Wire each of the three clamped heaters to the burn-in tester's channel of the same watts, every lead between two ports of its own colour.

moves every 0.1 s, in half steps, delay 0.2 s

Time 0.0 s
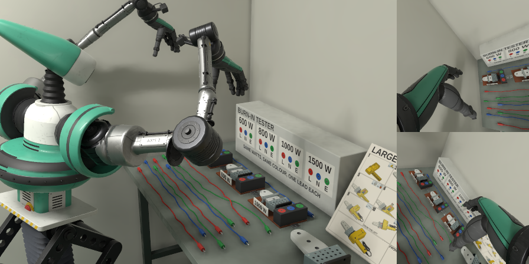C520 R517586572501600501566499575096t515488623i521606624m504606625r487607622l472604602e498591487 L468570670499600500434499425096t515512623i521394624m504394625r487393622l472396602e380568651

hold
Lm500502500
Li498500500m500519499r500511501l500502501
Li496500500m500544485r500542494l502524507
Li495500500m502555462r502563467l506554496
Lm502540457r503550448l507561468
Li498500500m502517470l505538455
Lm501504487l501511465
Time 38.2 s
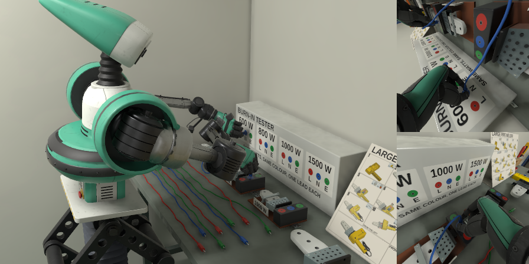C520 R543667615526588540583501444000t515536624i516558626m506544573r490540565l479539558e515619525 L541661685575544549459472587000t515465624i516443625m507457573r490460565l479461558e421609655

R500522497497492498500m500500497l500500498 L521492515508504503500t505463480m500500497l500500498
R501526498496494499500m500500497r500500497l500500498 L521494515m500500497r500500497l500500498
R502530501497496500500
R502528501t505537479m500500497r499501497l500501498 Lt504465481m500500497r500500497l500499498
R503526500
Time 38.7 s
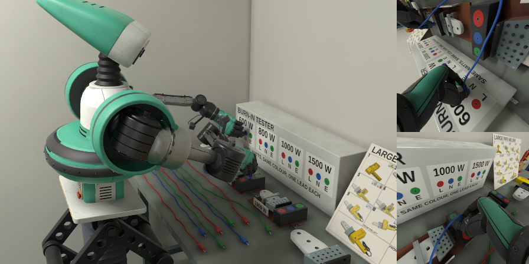C520 R543668614527587541586497449000t516538624i516558625m506544568r491540560l479539555e516620524 L542660686575545548464466587000t516463623i516442625m507456568r491460561l479460555e424609655

Rm500500497l500501498 Lm500500497r499499498l500499498
hold
Rt502529487i505470485r500501499 Lt503472487i505530485r500499499
R503510500500506507500t501510497i502489497m500500501l500500501 L507496508495494494500t501490497i502511497m500500501r501500500
R503500500501512508500t500499500i500501500r500500501 L501496506490492490500t500501500i500499500r501501501l500500501
R503500502502512507500i499501500r500499501 L499496504491494491500t500501500r500501501
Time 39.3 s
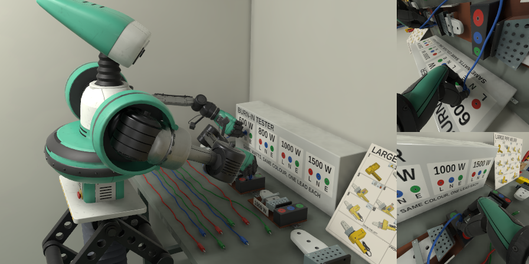C520 R543669614528587541587496450000t517538624i516558626m506544564r490541557l478541552e516620523 L542660686575545548464466587000t516463623i517442626m507456564r490459557l478459552e424609655

Rt500499499i499502499 Lt500502500i499499499
Rt501499499i500502499 Lt500502500i499499499
Rt500495500i499506500m500500502r500500501l500499501 Lt500506500i499497499m500500502r500500501l500501501
Rt500494500i499504500m500498504r500499503l501499504 Lt499506500i499497499m500500505r500500502l501502503
Rt499495500m500498504r500500506 Li499497500r500499504l501501504
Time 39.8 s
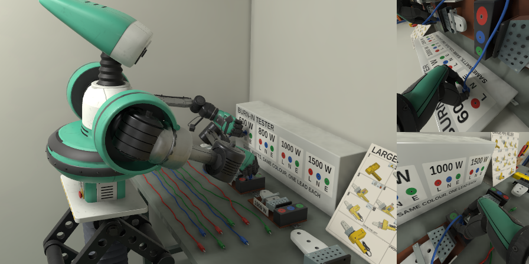C520 R543669615527587541583501444004t516533624i516561625m506544566r490541558l478541553e515620524 L542660687575544549459472587004t516466624i516437626m507456565r491460558l478459553e422610655

Rt499498500m500499504r500500505l501499504 Li499499500m499500505r499500504l501501504
Lm499501503r500500504l500500503
Rm500500502r500500502l500500502 L500500497t500500501i500501500m500500502r500501503
Rm500500502r500500502l500500502 Lm500500502r500500502l500500502
L498500499r500500502
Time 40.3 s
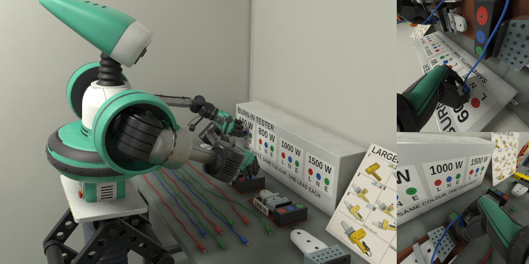C520 R543669615526587541583501444010t515528624i515565625m506542571r490540564l479539558e515620524 L542660687575544549459472587010t515471624i515434625m506457572r490460564l479461558e422610655

Rm500501502 Lm500499502
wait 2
Rm500501501
Le499516494
Le498528489
Le499534487
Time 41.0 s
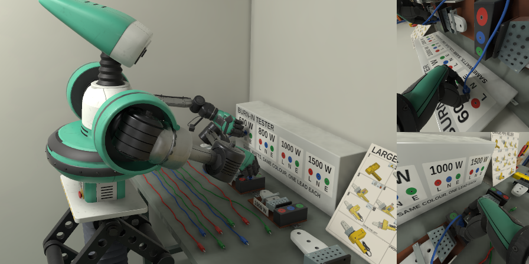C520 R543669615526587541583501445011t515528624i515565625m506543574r490540566l479539560e515620524 L541660686575544549459472587010t515471625i515435625m506456574r490460566l479461560e422610655

L500500500e501532486
Le502534484
Le503534482
Le505532484
hold
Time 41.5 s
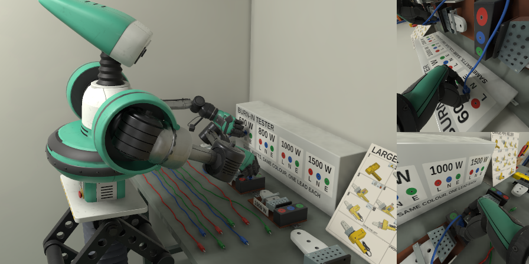C520 R543669615526587541583501445011t515528624i515565625m506543574r490540566l479539560e515620524 L541660686575544549459473587010t515471625i515435625m506456574r490460566l479461560e422617651

hold
hold
R485476479 L478478489
R472454457497498500500 L457460481500496500500
R470432439479490502500e540478462 L454456479497478498500
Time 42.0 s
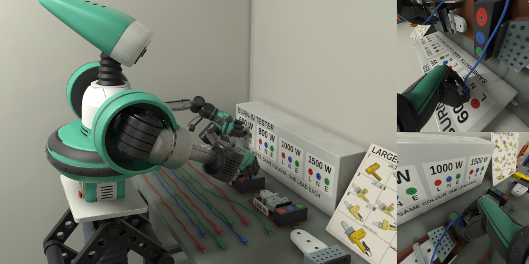C520 R543669614526587541583501445011t515528624i515565625m506543574r490540566l479539560e515620524 L541660686575544549459473587010t515471625i515435625m506456574r490460566l479461560e422621649

R481426434462480502500e540460472 L465466480489460495500
R502436440453474503500e538452478 L479476482486452492500e456472505
R519454447452474505500 L486482485487452491500e472500494
R532470449449474505500 L491486486487450491500e486534482
R539478449448472504500 L490482490487448491500e497562470
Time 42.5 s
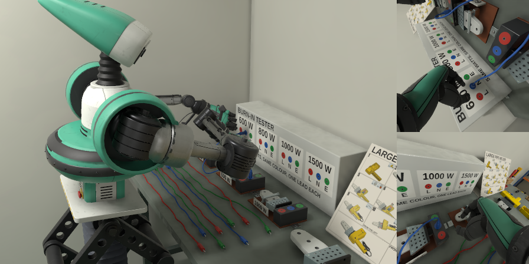C520 R539654599521596521590490458011t515528624i515565625m506543574r490540566l479539560e523614517 L531651682561546565436479574010t515471625i515435625m506456574r490460566l479461560e408612653

R545488451448470504500 L488482493485444489500e511582458
R550494452445470504500 L486484499485440489500e524586453
R552498456445470504500 L486482502485440489500
R552504456445472504500 L488484503487440491500
R555506456448470504500 L491482506487442491500
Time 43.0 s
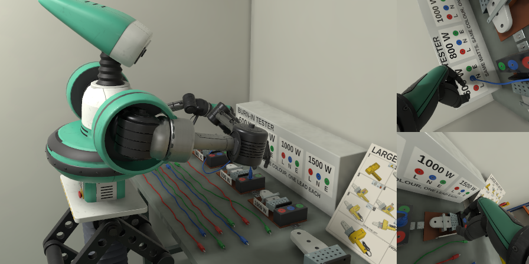C520 R549650585517596480598481490011t515528624i515565625m506543574r490540566l479539560e529604512 L527647681530551581408493538010t515471625i515435625m506456574r490460566l479461560e408627645

R557510452448470504500 L492482511486442492500
R562512449450472503500 L496484519486442492500
R567516445453474503500 L502486528486442492500
R565516448466480502500e510484475 L507490538489454495500
R555514456482490501500 L513494544494474498500
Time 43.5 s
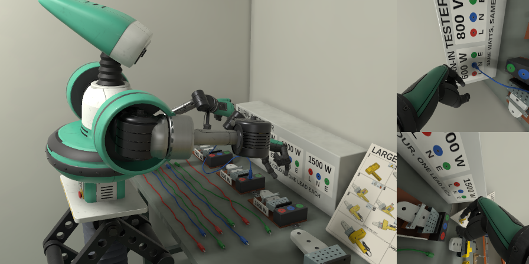C520 R564652571524579444596487523011t515528624i515565625m506543574r490540566l479539560e532598510 L524643684493560580401503488010t515471625i515435625m506456574r490460566l479461560e423639635

R536508472493496500500 L511498535498492499500
L504500518
hold
L500498500
hold
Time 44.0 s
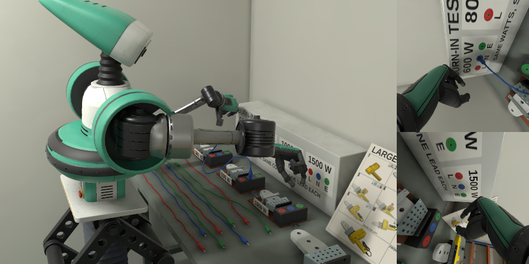C520 R575655563528571435595492531011t515528624i515565625m506543574r490540566l479539560e534596505 L525642692481564575404504472010t515471625i515435625m506456574r490460566l479461560e434638634

hold
hold
L502498501
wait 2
R501500498
hold
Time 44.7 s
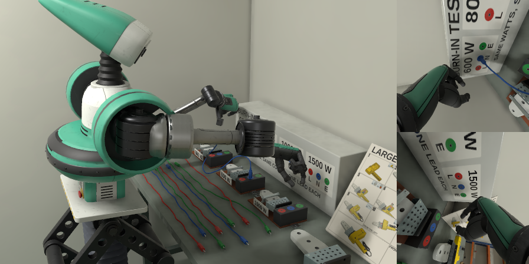C520 R574654563528571436595491531011t515528624i515565625m506543574r490540566l479539560e534596505 L526642692481563575404504472010t515471625i515435625m506456574r490460566l479461560e434638634

B499500500
B493502500
B482507500
B469512500
B458515500
B449518500
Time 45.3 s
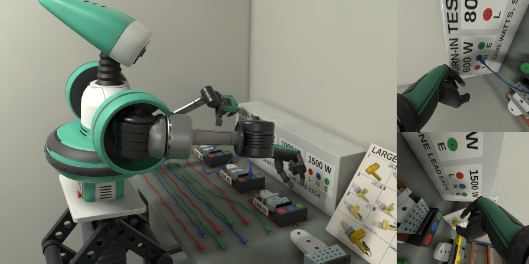C520 R573655563527571436595492531011t515528624i515565625m506543574r490540566l479539560e531596504 L524643692481563575404504472010t515471625i515435625m506456574r490460566l479461560e431638634

B444520500
B442521499
B444520499
B448519500
B455517500
